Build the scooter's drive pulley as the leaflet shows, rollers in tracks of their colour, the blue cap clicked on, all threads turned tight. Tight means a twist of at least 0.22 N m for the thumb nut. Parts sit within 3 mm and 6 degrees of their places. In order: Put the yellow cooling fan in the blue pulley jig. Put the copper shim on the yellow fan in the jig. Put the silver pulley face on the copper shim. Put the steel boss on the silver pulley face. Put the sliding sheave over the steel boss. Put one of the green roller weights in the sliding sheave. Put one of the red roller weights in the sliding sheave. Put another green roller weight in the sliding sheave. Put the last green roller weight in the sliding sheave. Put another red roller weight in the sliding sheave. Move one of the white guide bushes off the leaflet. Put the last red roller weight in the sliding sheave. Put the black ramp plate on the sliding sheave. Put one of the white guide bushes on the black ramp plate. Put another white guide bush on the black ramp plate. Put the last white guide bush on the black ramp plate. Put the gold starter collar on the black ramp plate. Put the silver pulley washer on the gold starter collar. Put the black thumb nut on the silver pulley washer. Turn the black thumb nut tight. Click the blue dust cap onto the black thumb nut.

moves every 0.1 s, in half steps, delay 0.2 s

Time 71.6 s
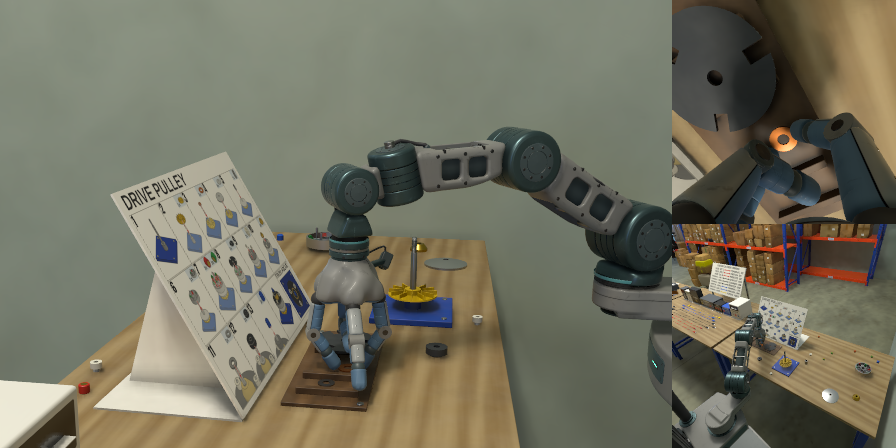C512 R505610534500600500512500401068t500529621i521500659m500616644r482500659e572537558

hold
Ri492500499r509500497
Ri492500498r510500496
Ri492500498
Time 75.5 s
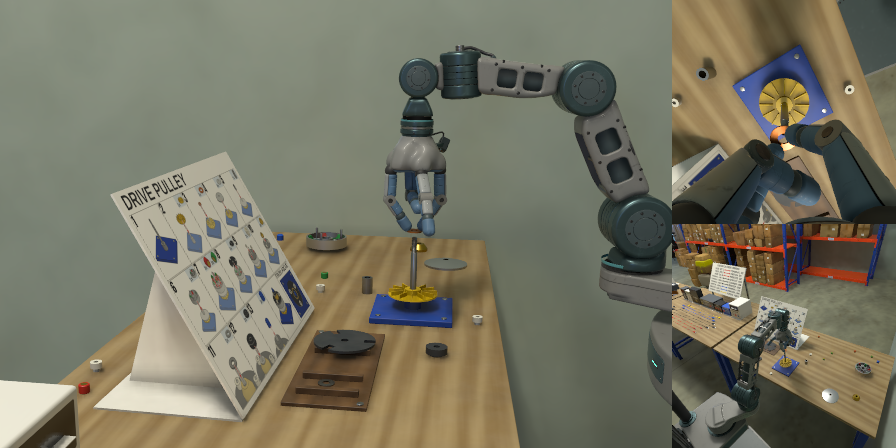C512 R536572607500600500512500401068t500529621i515500660m500616644r487500659e608510601

R500506500
R500510500
R501512498
R501512498
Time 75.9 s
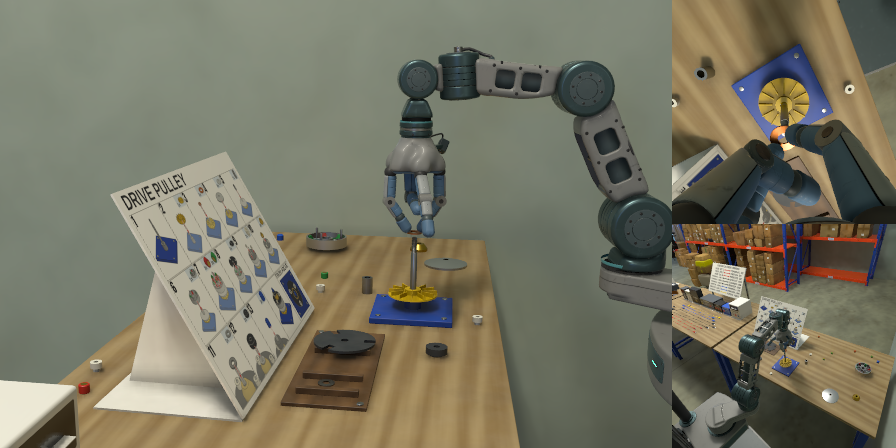C512 R536573607500600499512499401068t500529621i515500660m500616644r487500659e608510602

R500512500
R500510500
R500510500
R500512500
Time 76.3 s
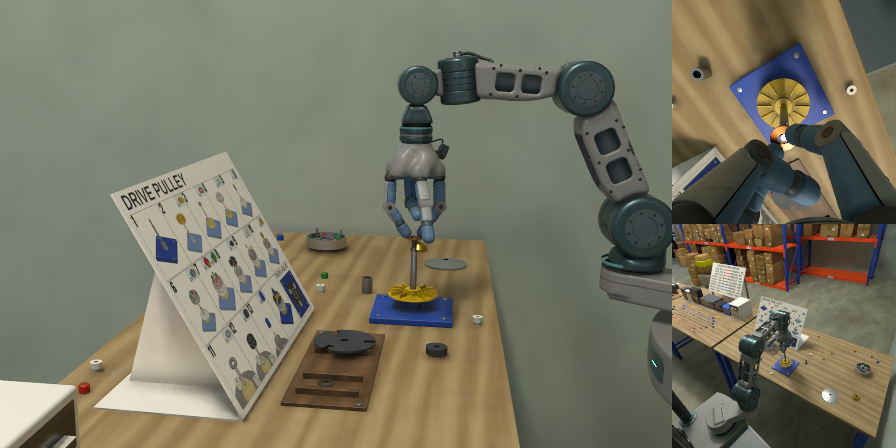C512 R536576606500600499512499401068t500529621i515500660m500616644r487500659e608511602

R500512500
R500512500
R500512500
R500512500
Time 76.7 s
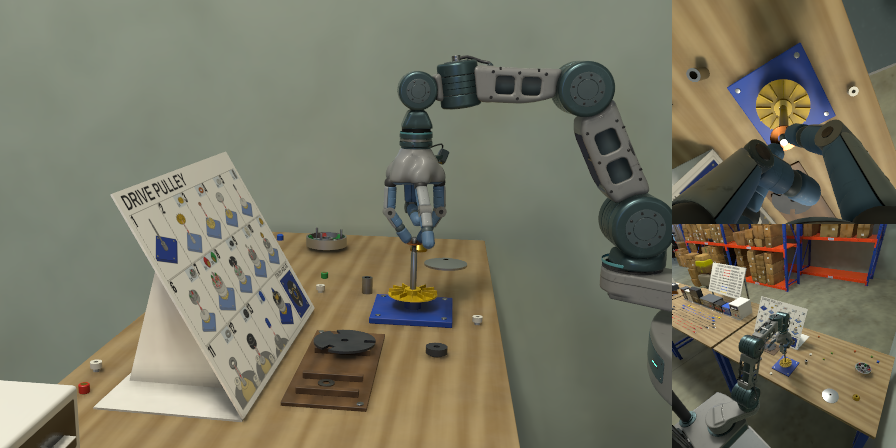C512 R536578606500600499512499401068t500529621i515500660m500616644r487500659e608511602

R500512500
R499512502
R499512502
R500512500
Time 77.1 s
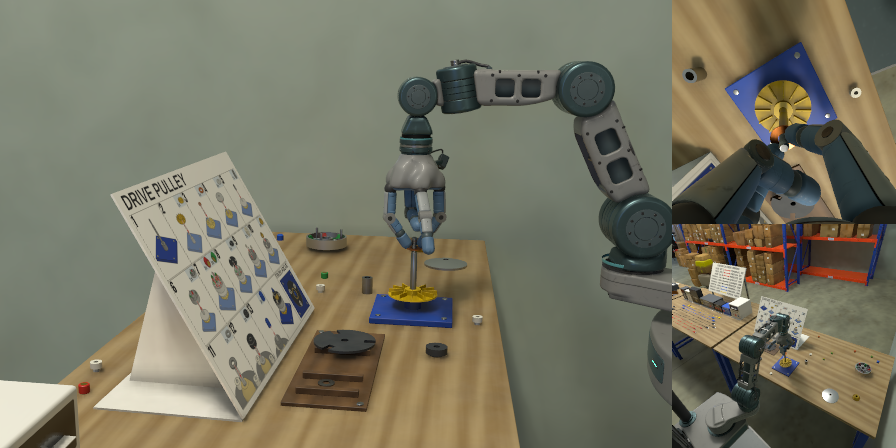C512 R536581606500600499512499401068t500529621i515500660m500616644r487500659e608511602

R501512498
R500508500
hold
hold
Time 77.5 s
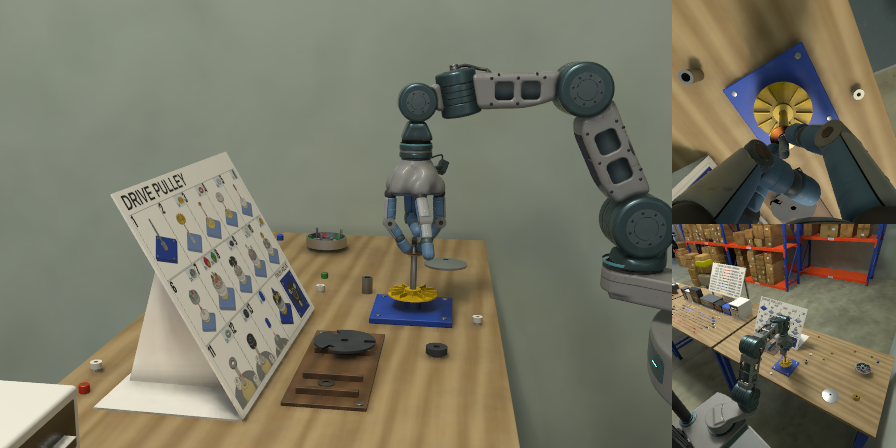C512 R536583606500600499512499401068t500529621i515500660m500616644r487500659e608511602

Ri499500499r501500499
Ri506500500r494500500
hold
Ri506500500
Ri506500500r494500500
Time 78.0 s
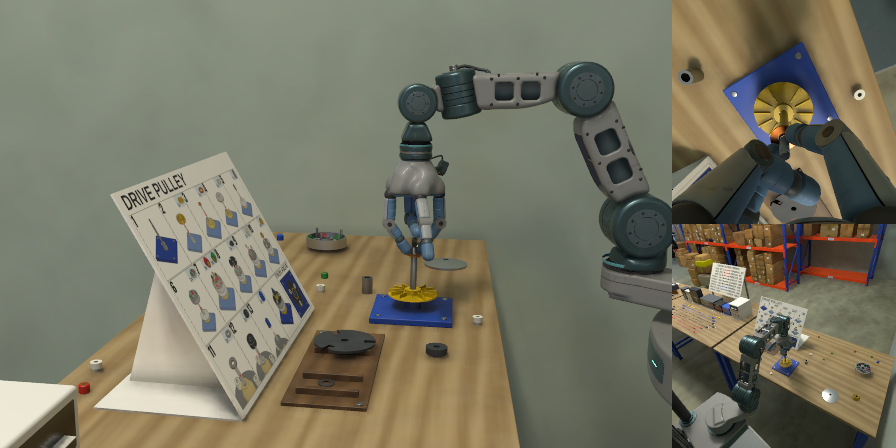C512 R536583607500600499512499401068t500529621i517500660m500616644r485500659e608511603

Ri505500499r494500499
Ri503500499
Ri501500498
hold
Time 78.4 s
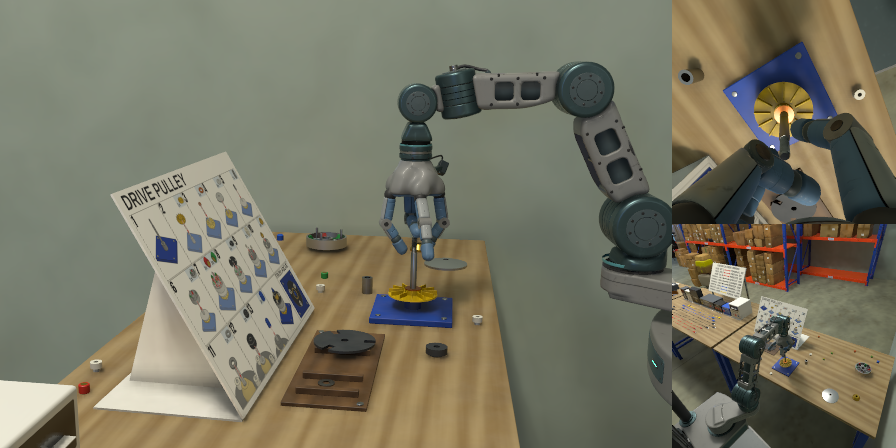C512 R536583607500600499512499401068t500529621i524500659m500616644r478500658e608511603

hold
hold
R500494500
R500482500
R498452499
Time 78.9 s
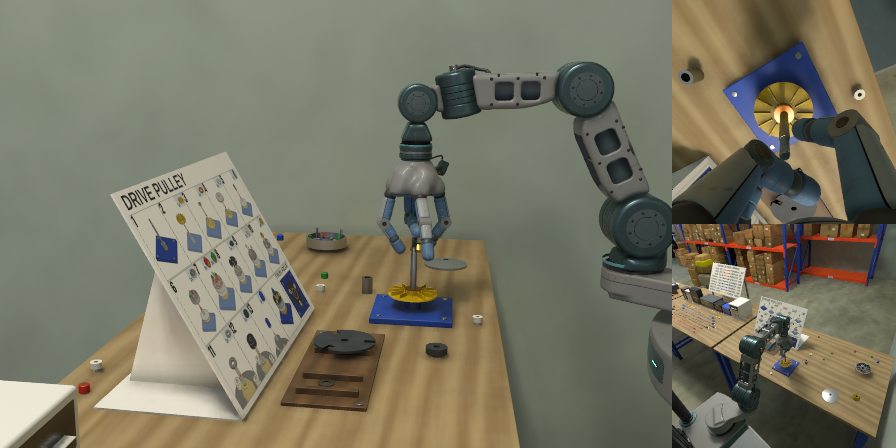C512 R536582607500600499512499401068t500529621i524500657m500616644r476500658e608511602

R500428500
R500444500
R500478500
R500498500
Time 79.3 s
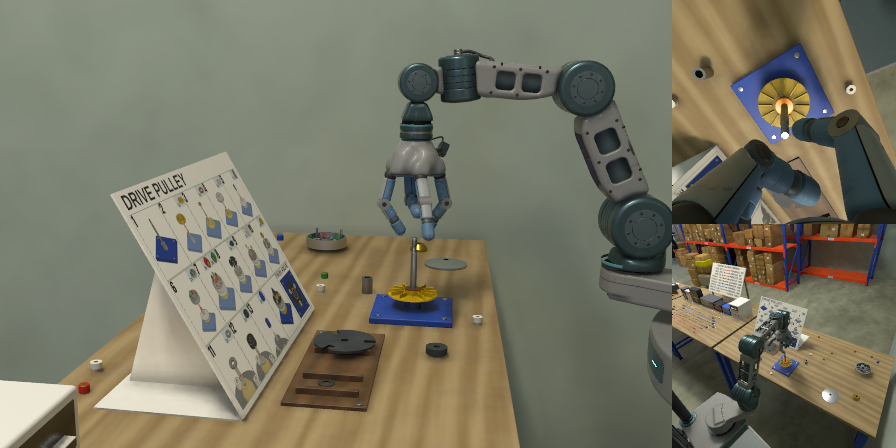C512 R536571606500600499512499401068t500529621i524500657m500616644r476500658e608510602

hold
hold
Rt500471525i517500500m500432515r483500500
Rt500435536i523500500m500444514r474500500
Rt500416531i531500501m500464507r466500500
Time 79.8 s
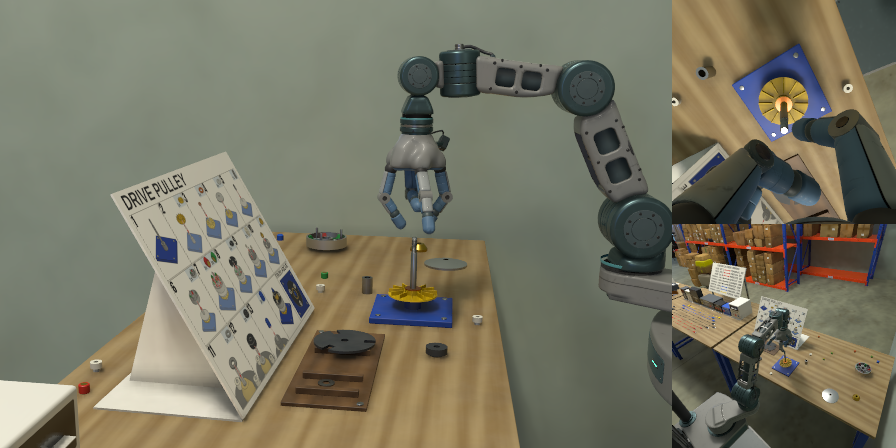C512 R536571606500600499512499401067t500528622i525500658m500614646r475500658e608510602

Rt500424512i537500500m500505497r461500499
Rt500445502i543500499m500524498r460500499
Rt500465500i537500499m500526499r465500499
Rt500482499
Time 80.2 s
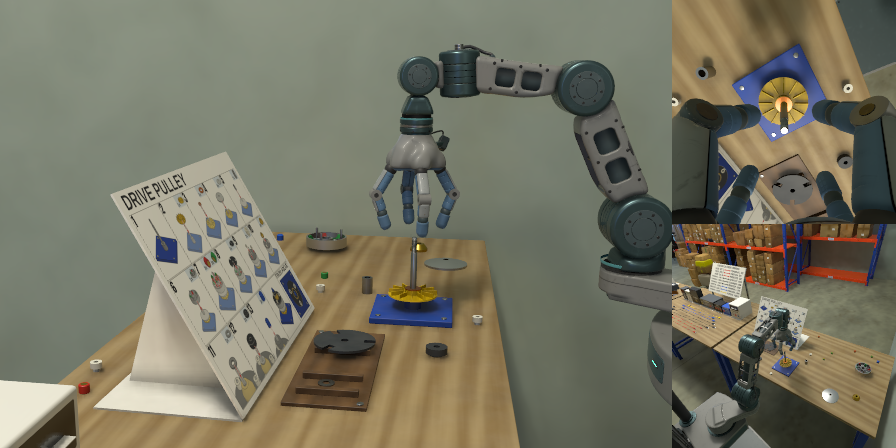C512 R536571606500600499512499401117t500435659i563500659m500571658r435500659e608510602

Rt500492499
Rt500496499
R510502509t500510500i489500500m500488500r511500500
R525508527t500511500m500488500r512500500
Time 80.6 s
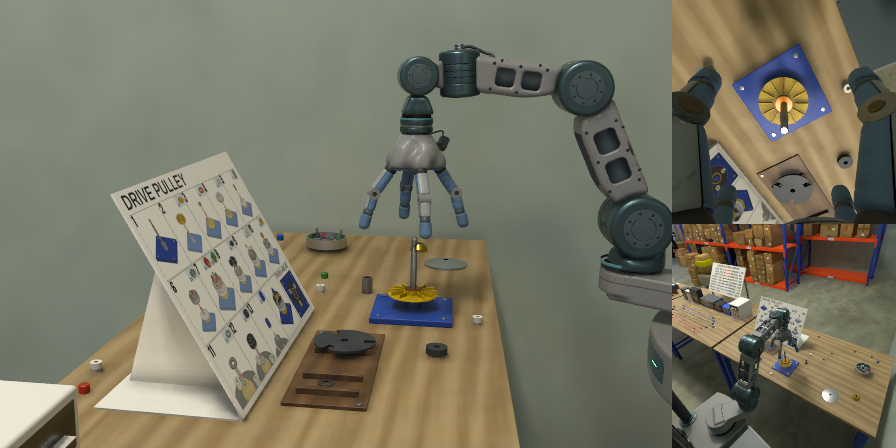C512 R536571606500600499512499401160t500409658i593500658m500593658r407500658e608510602

R548518555t500510499i490500499m500489499r511500499
R566526577t500509499i491500499m500490499r510500499
R576530593t500510499i490500499m500489499r511500499
R578532600t500511500i489500500m500488500r512500500
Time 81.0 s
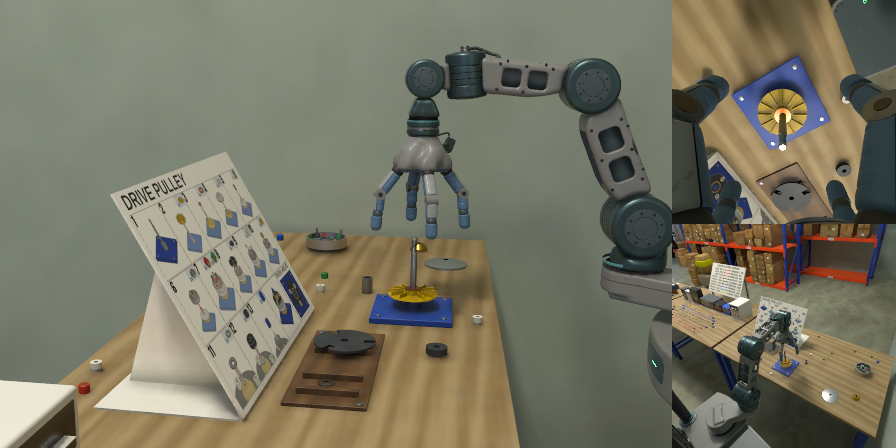C512 R543574614500600499512499401142t500420658i581500658m500581658r419500658e616508606

R573534602t500505500i488500500m500490500r511500500
R569536603t500505500i495500500m500494500r506500500
R561536607t500504500i495500500m500496500r504500500
R554538609i496500500m500495500r505500500
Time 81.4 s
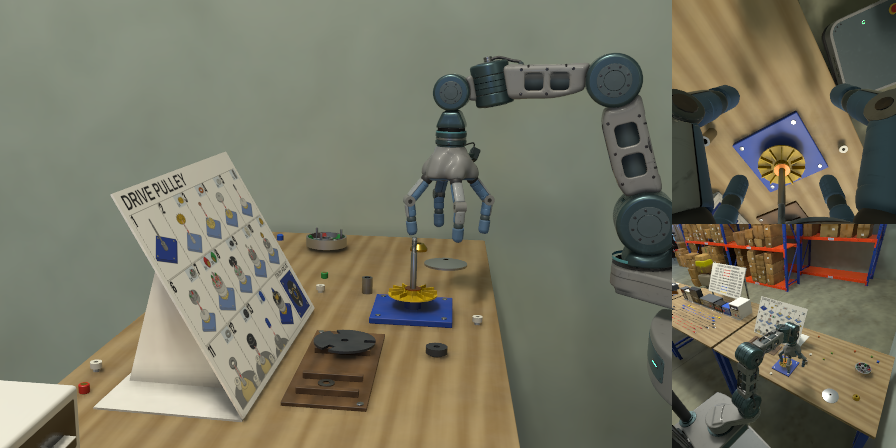C512 R559581635500600499512499401118t500431658i568500658m500568657r432500657e628507614

R547540613t500508500i487500500m500487500r513500500
R538542614t500501500i499500500m500500501r501500500
R524544618m500503500r497500500
R509546620r494500500
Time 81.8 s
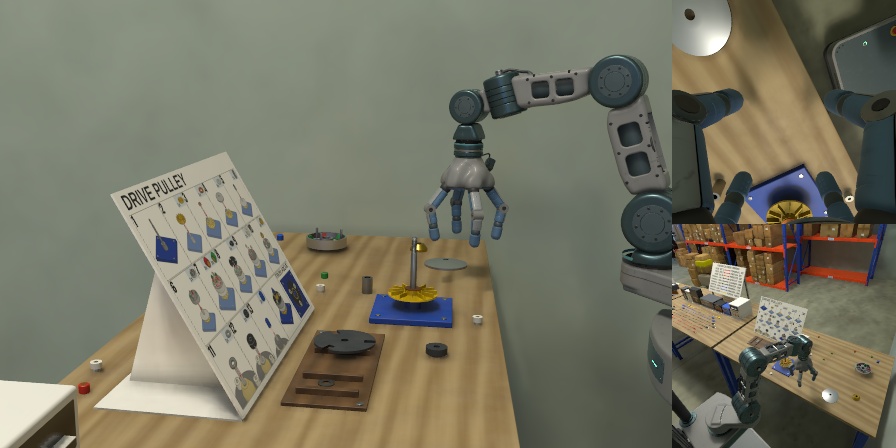C512 R570589658500600499512499401102t500438657i560500658m500559657r441500657e630509624

R493546617
R475546614
R463540598
R461532572
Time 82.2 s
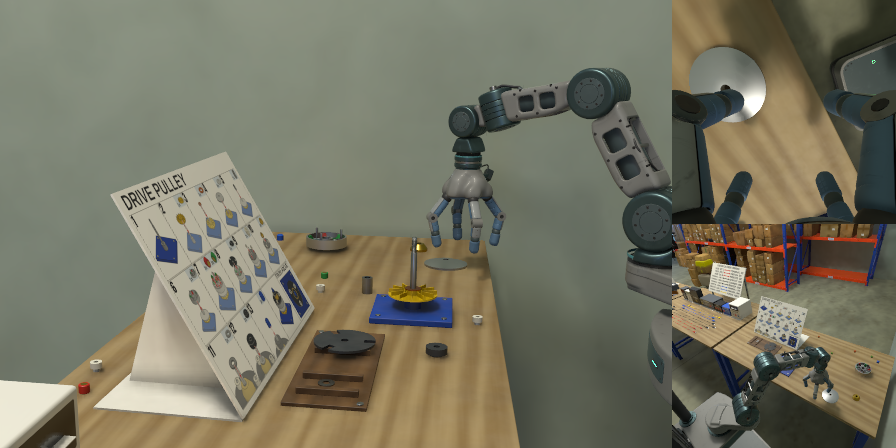C512 R571598683501600498512498401110t500435657i564500658m500564658r436500657e621519639

R471518539
R483506514
hold
hold
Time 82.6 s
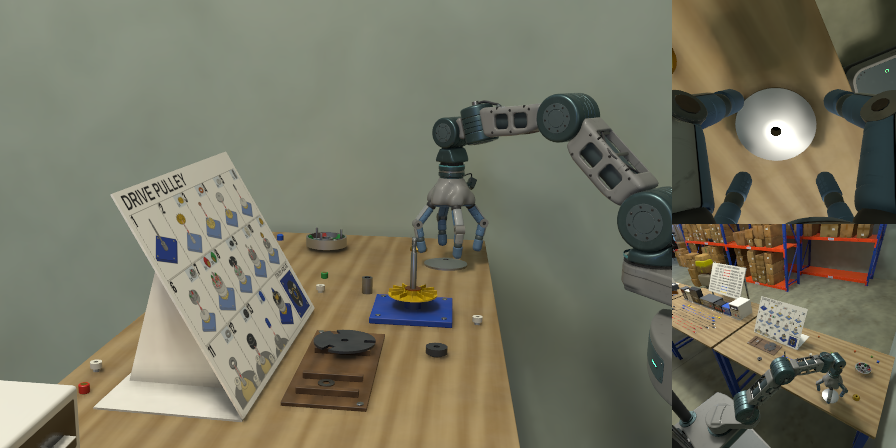C512 R566604696501600499512499401110t500435657i564500658m500565657r436500657e615527646

R498500499
R500504500
R497520501
R495536503502500501500
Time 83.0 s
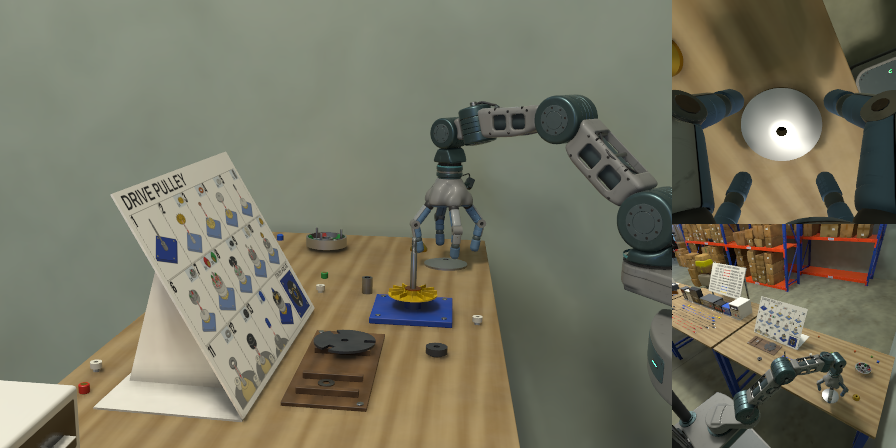C512 R565604696500600499512499401110t500435657i564500658m500565657r436500657e615527646

R495538503
R498528499
R501514498
hold
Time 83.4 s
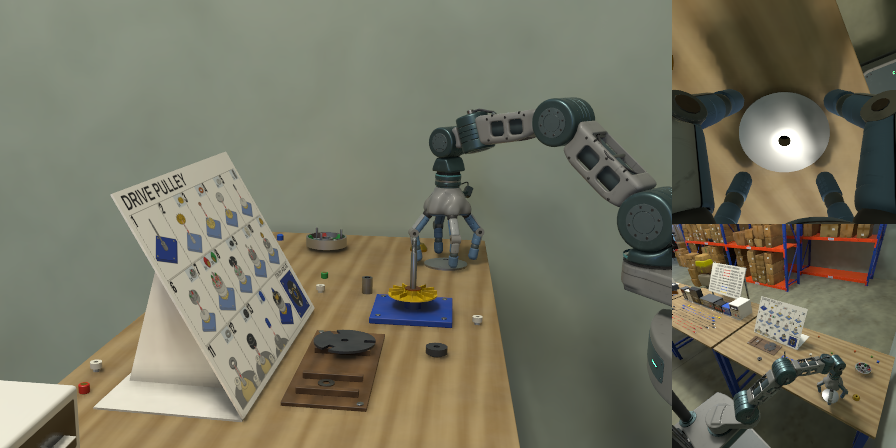C512 R564611697500600500512500401110t500435657i564500658m500565657r436500657e613529646

hold
Rt500505500i495500500m500495500r505500500
hold
Rt500505500m500495500r505500500
Rt500505500i495500500m500495500r505500500
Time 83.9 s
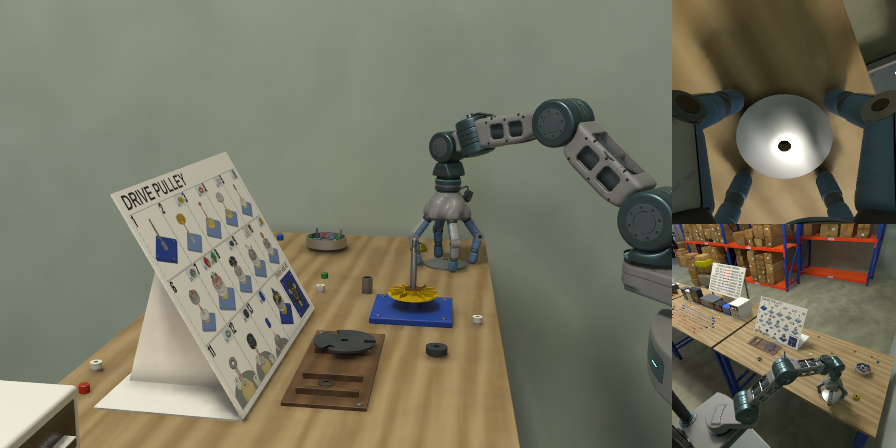C512 R564612696500600500512500401106t500438657i562500658m500563657r438500657e613529646

Rt500505500i495500500m500495500r505500500
Rt500505500i495500500m500495500r505500500
Rt500501500i495500500m500495500r505500500
R500502500t500499500i501500500m500495500r505500500
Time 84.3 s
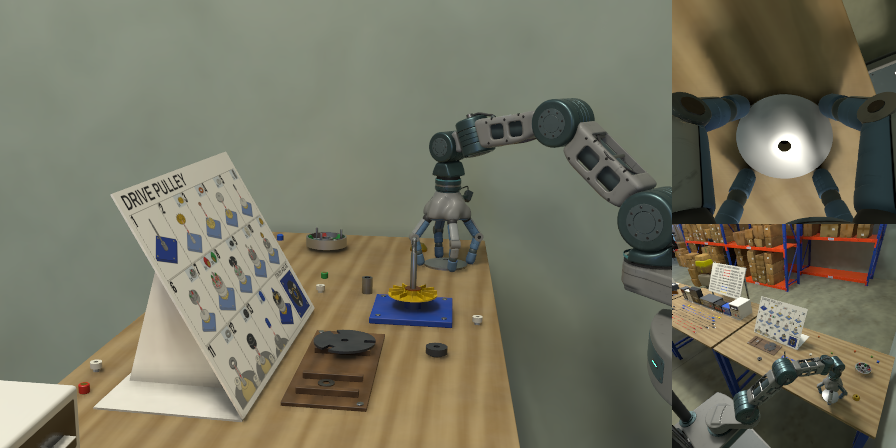C512 R564612696500600500512500401094t500444658i557500658m500557657r443500657e613529646

Ri501500500m500499500r505500500
Rt500504500i495500500m500496500
Rt500507499i490500499m500492499r508500499
hold
Rm500492499r508500499
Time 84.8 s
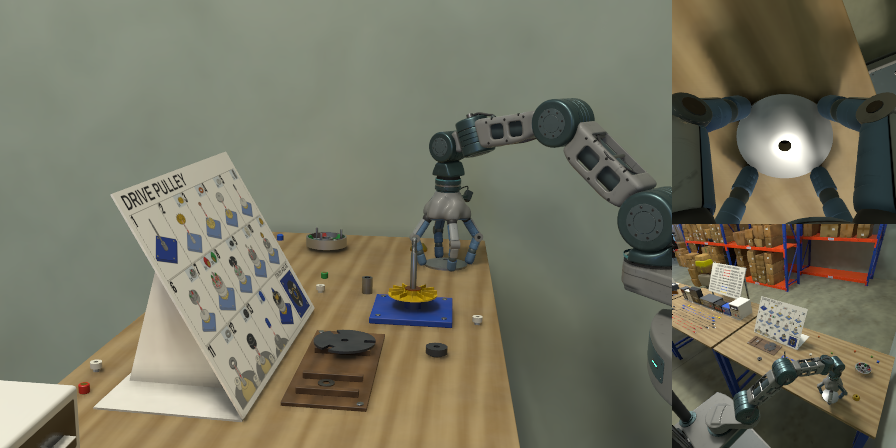C512 R564612696500600500512500401089t500446657i556500658m500554658r447500658e613529646

Rt500506500i491500499m500492499r508500499
R500504500i492500499m500492499r508500499
R500502500t500505500i492500499
Rt500504499m500493499r506500499
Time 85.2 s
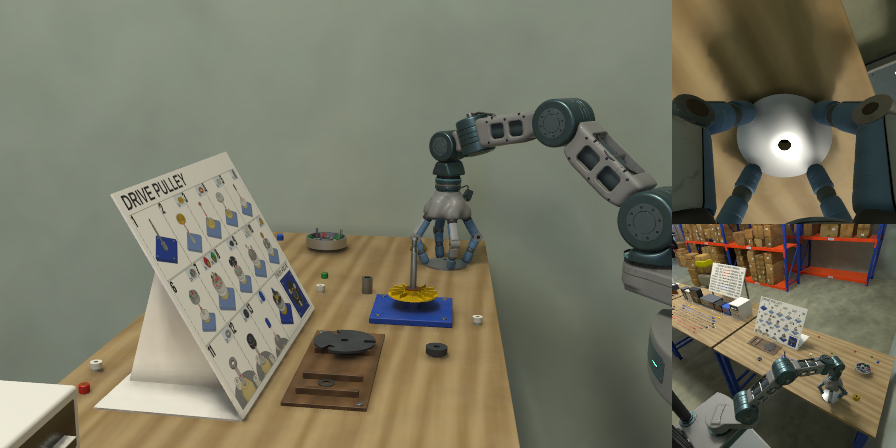C512 R564611696500600500512500401076t500452657i549500657m500547657r454500657e613529646

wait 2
R500506500t500505500i491500499m500492499r507500499
R500512500r508500499
R500516500
R500518500t500505499
R500520500
R500520500498500499500
hold
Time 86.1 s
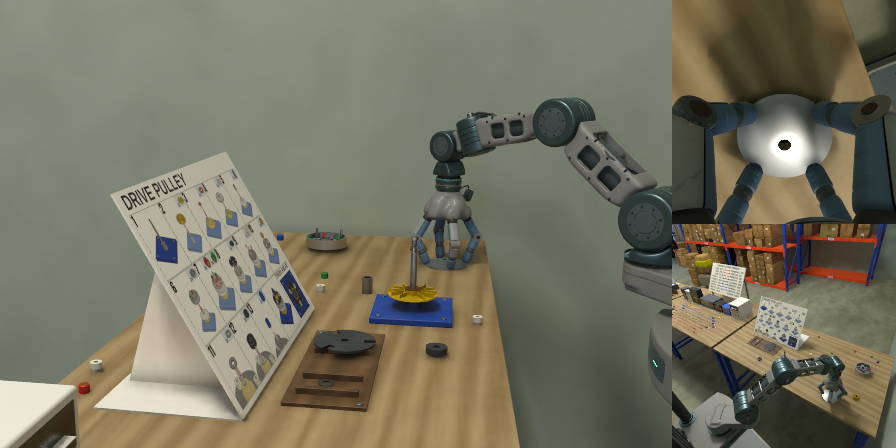C512 R564611696500600501512501401076t500452657i549500657m500547657r454500657e613529646

hold
Rt500507499i488500498m500488498r511500498
Rt500515497i477500494m500477494r522500494
Rt500519495i471500491m500471491r528500491
Rt500520495i469500491m500470491r529500491
Ri468500490m500469490r530500490
Rt500521494i467500489m500468489r532500489
Rt500522494i466500489m500467489r533500489
hold
R500516500
R500508500
R500494500
R500472500
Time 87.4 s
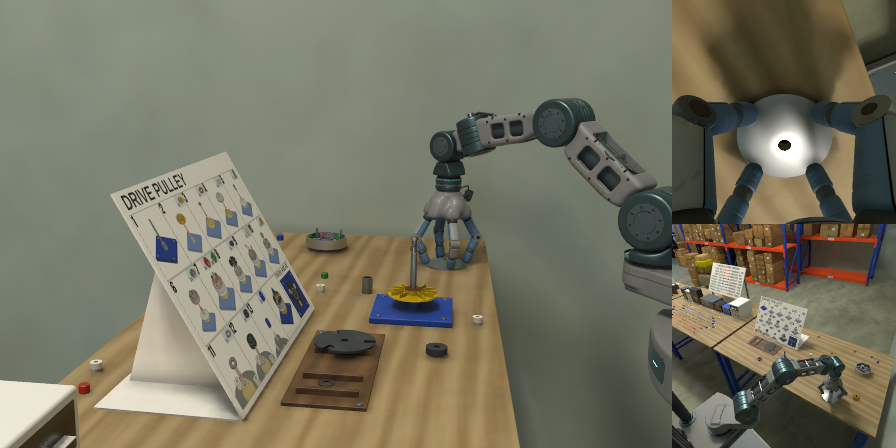C512 R564611696500600500512500401076t500452657i549500657m500547657r454500657e613529646

R499464502
R500476500
R500492500
hold
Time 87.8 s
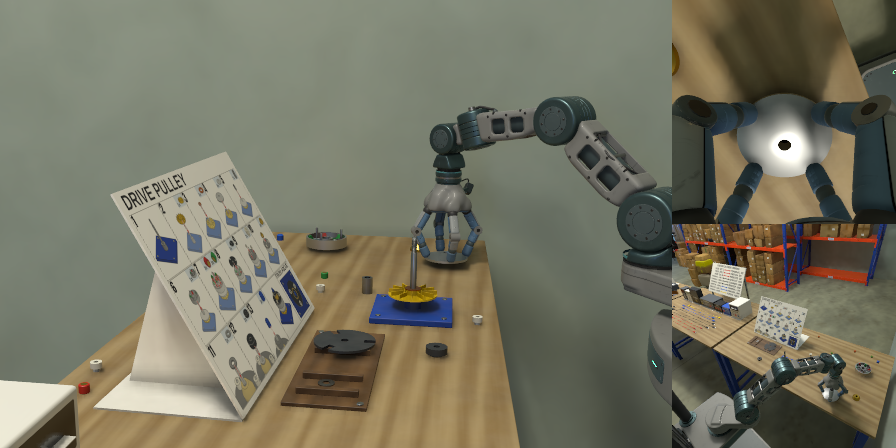C512 R564607696500600500512500401076t500452657i549500657m500547657r454500657e614528646

hold
R495478488
R490454472
R481434440
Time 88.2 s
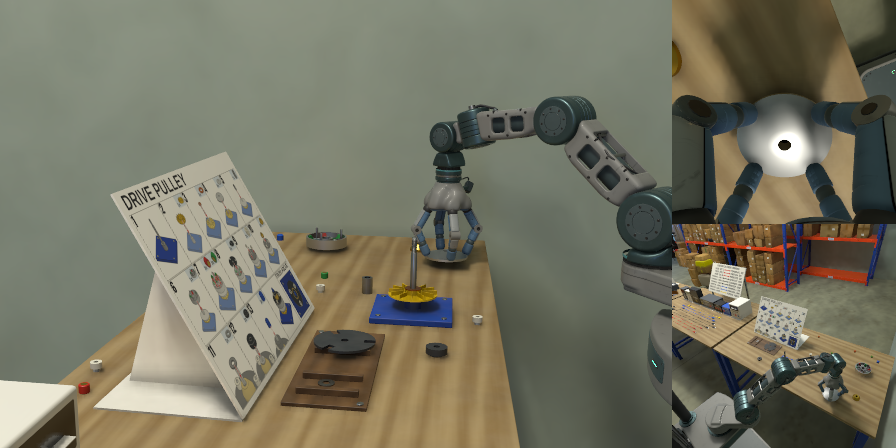C512 R564605696500600500512500401076t500452657i549500657m500547657r454500657e614527645

R476428415
R469432398
R467438391
R467442389
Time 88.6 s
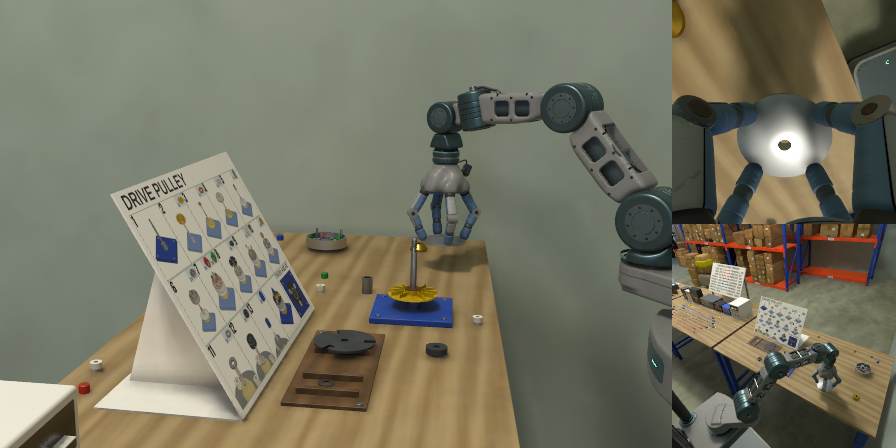C512 R559591680500600500512500401076t500452657i549500657m500547657r454500657e615519635

R467446389
R466450387
R465454384
R465456384
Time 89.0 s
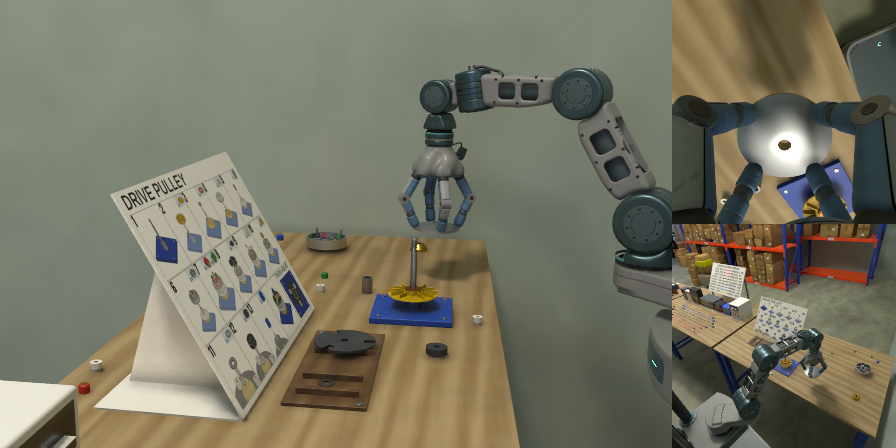C512 R552580657500600500512501401076t500452657i549500657m500547657r454500657e615513622

R463460384
R463464384
R463468382
R464478380500500500500
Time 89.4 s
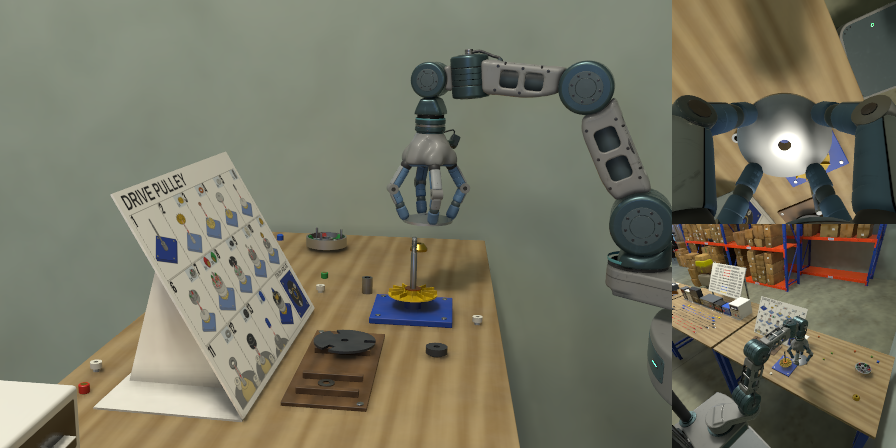C512 R544572632500600500512500401075t500452657i549500657m500547657r454500657e613510611

R467488385e478504457
R473506412e481506473
R483520447
R494518477
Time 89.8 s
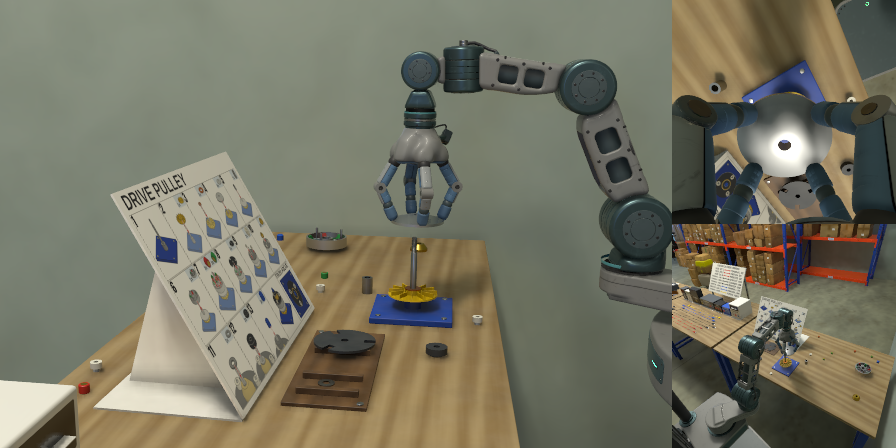C512 R537569609500600500512500401075t500452657i549500657m500547657r454500657e608510602

hold
hold
hold
hold
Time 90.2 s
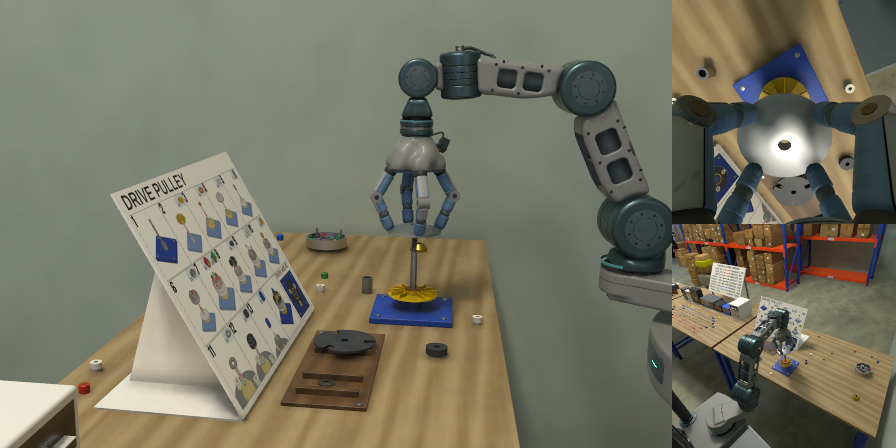C512 R536572606500600500512500401075t500452657i549500657m500547657r454500657e608510601

R499502502
R499506502
R499508502
R500508500
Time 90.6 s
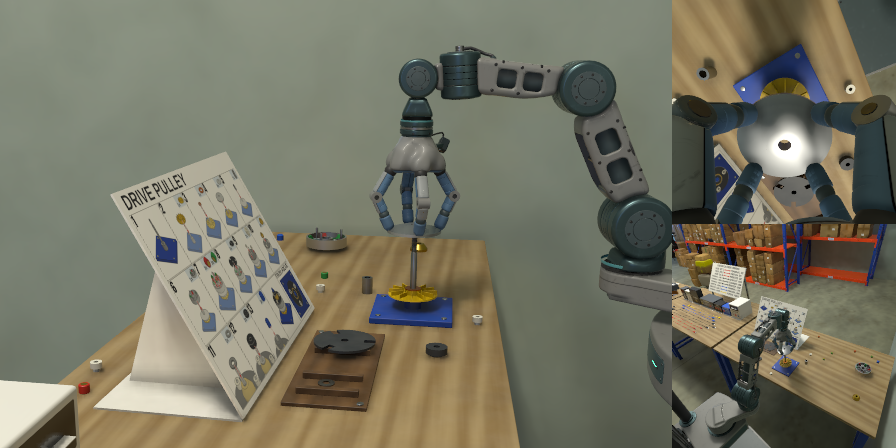C512 R536572607500600500512500401075t500452657i549500657m500547657r454500657e608510601

R501510498
R501512498
R500510500
R500510500
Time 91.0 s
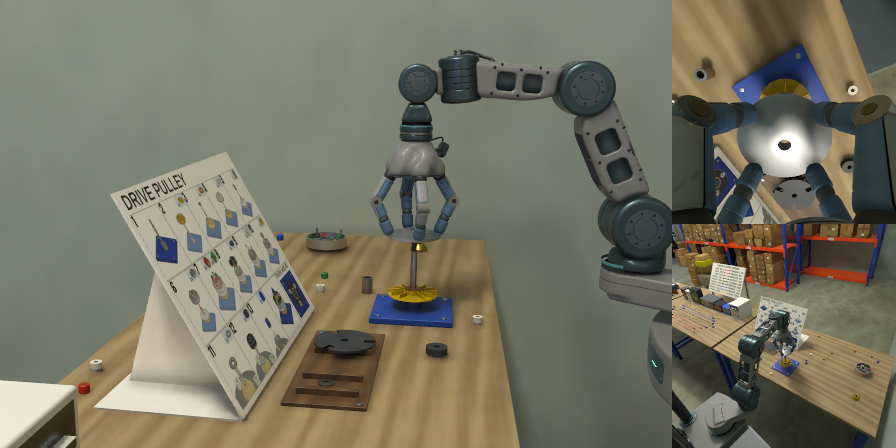C512 R536575607500600500512500401075t500452657i549500657m500547657r454500657e608510602

R500510500
R500510500
R500510500
R500510500
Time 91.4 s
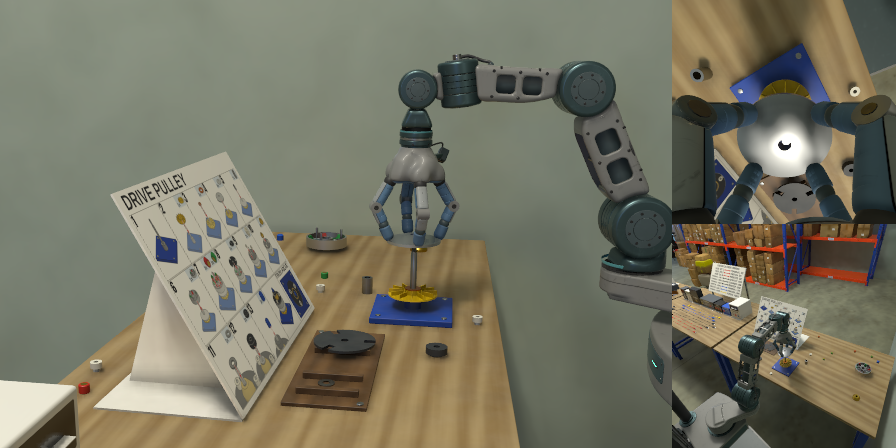C512 R536577607500600500512500401075t500452657i549500657m500547657r454500657e608511602

R500510500
R500510500
R500510500
R500510500
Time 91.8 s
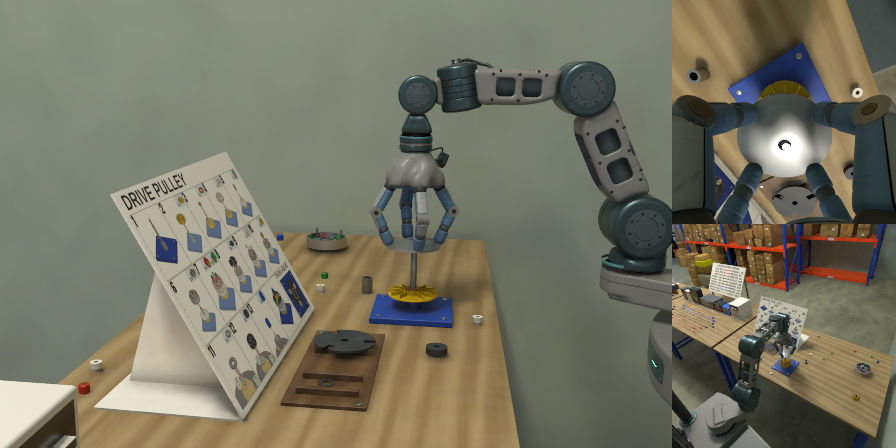C512 R536580607500600500512500401075t500452657i549500657m500547657r454500657e608511602

R500512500
R500512500
R500508500
R500498500
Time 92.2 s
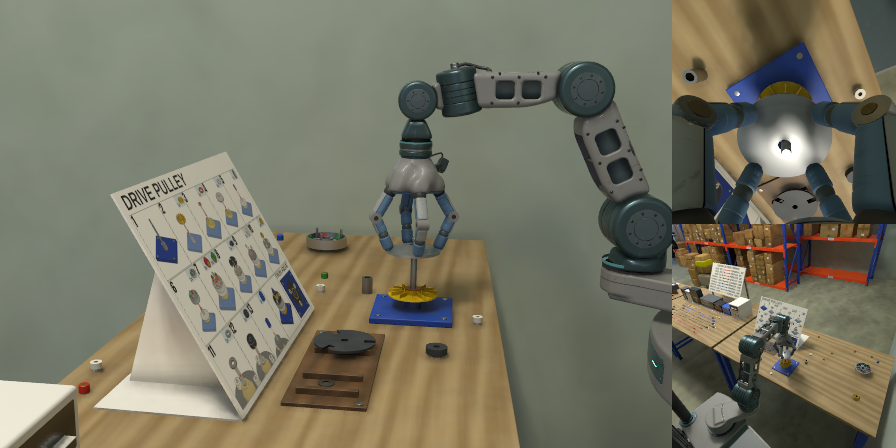C512 R536582607499600500512500401076t500452657i549500657m500547657r454500657e608511602

hold
hold
hold
hold
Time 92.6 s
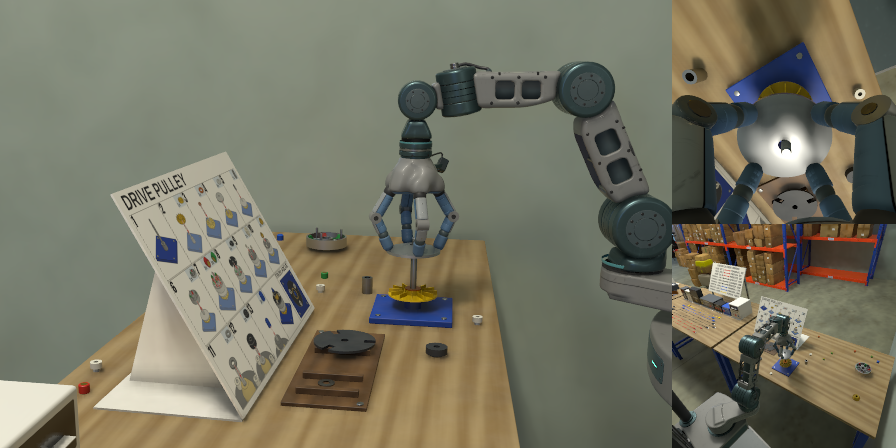C512 R536582607500600500512500401076t500452657i549500657m500547657r454500657e608511602

hold
R499494502
R499490502
R500492500
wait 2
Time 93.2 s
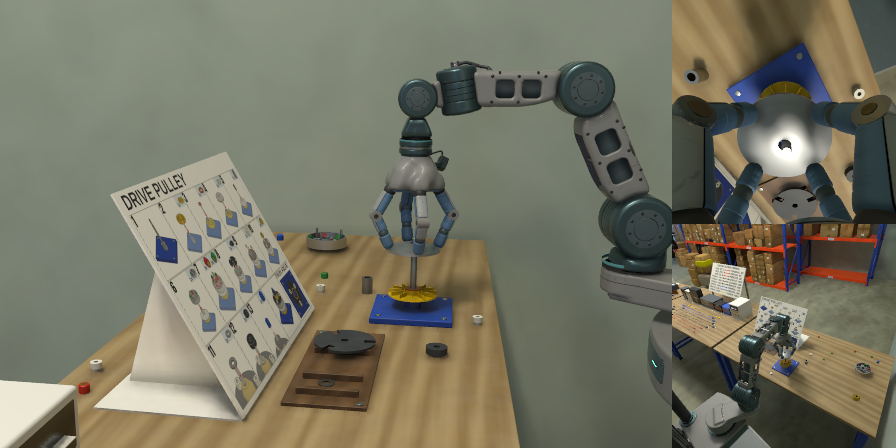C512 R536580607500600500512500401075t500452657i549500657m500547657r454500657e608511602

hold
R500504500503500499500
R501508498
R501510498503500499500
R500508500
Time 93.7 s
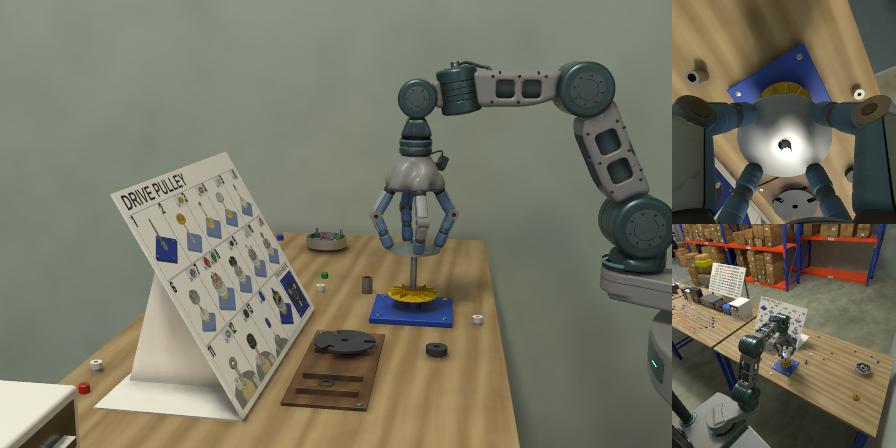C512 R536581607500600501512501401075t500452657i549500657m500547657r454500657e607511601

R500508500
hold
hold
hold
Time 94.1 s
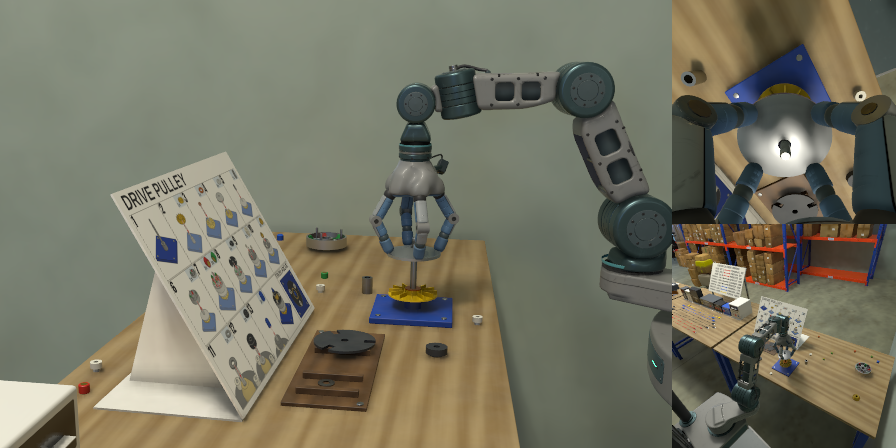C512 R536583607501600502512502401075t500452657i549500657m500547657r454500657e607511601

R500524500
R500548500
R497562501
R499558502
R500546500
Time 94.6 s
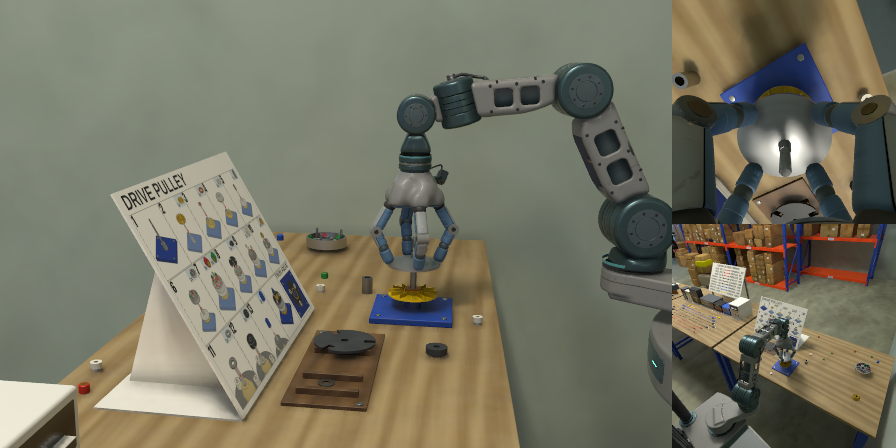C512 R536591607501600502512502401075t500452657i549500657m500547657r454500657e606512602

R500534500
R500518500
hold
hold
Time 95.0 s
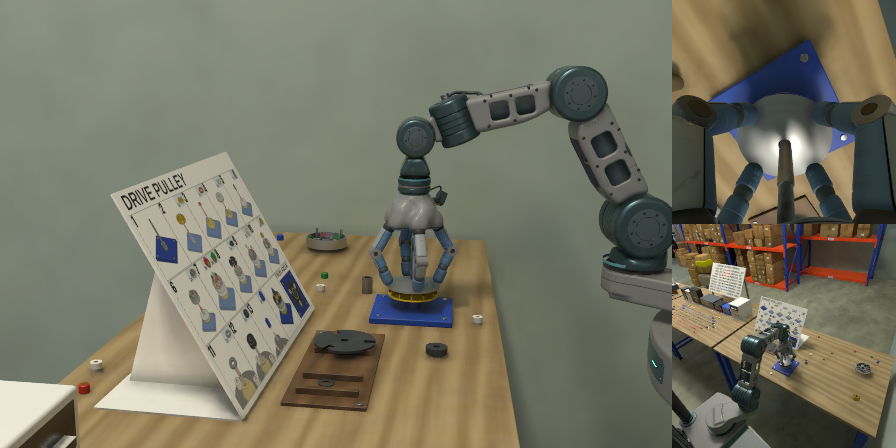C512 R536599607501600502512502401075t500452657i549500657m500547657r454500657e605513602

hold
Ri465500488m500466488r533500488
Rt500517496i472500492m500473492r527500492
Rt500502499i491500498m500492498r507500498
Rt500488501i510500501m500511501r488500501
Rt500484501i515500501m500517501r482500501
Rt500485500i517500500m500520500r480500500
R500502500t500494500i509500500m500510500r490500500
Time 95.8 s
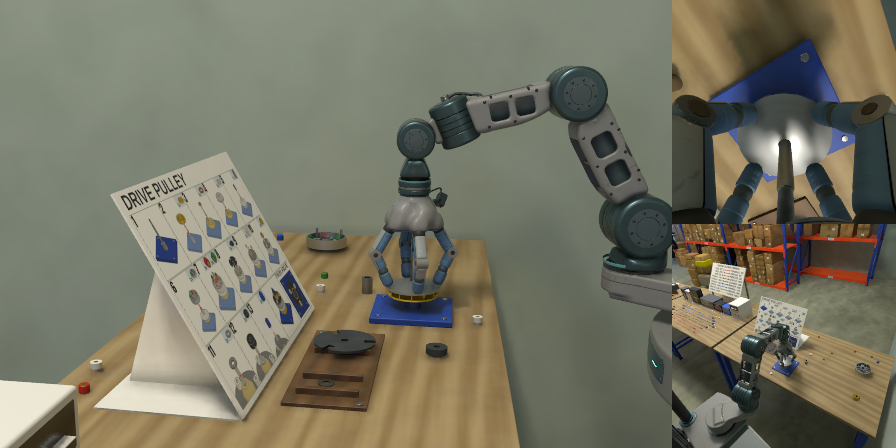C512 R536598607500600502512502401084t500447657i552500657m500550657r450500657e605513602

Ri503500500
Rm500499500
R500496500r501500500
R500490500
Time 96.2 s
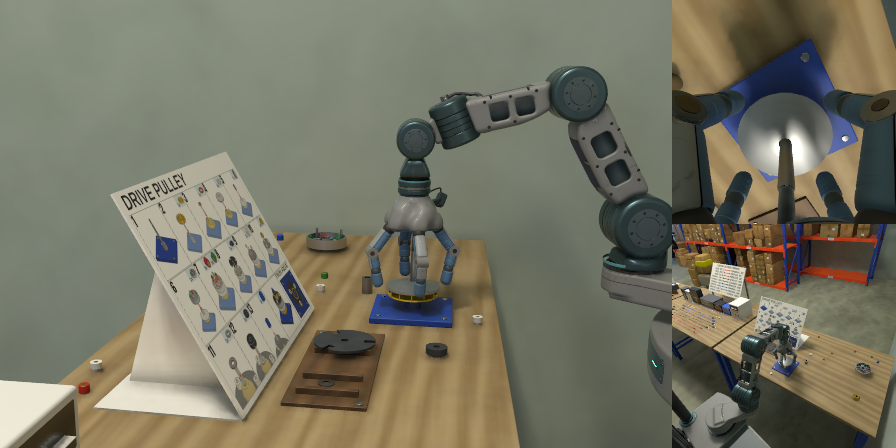C512 R536599607501600502512502401108t500437658i564500658m500564658r436500658e605513602

R500468500
R500438500
R500418500
R500416500
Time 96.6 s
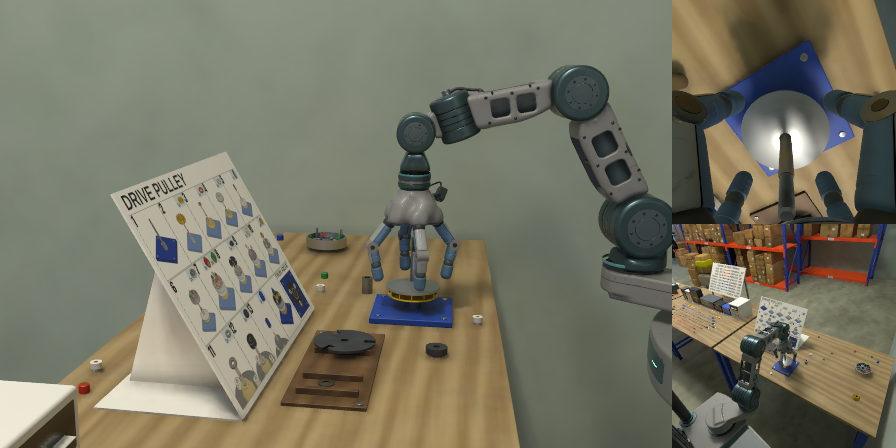C512 R536592607500600502512502401108t500437658i564500658m500563657r437500658e606512602

R500418500
R498418499
R501440498
R501474498
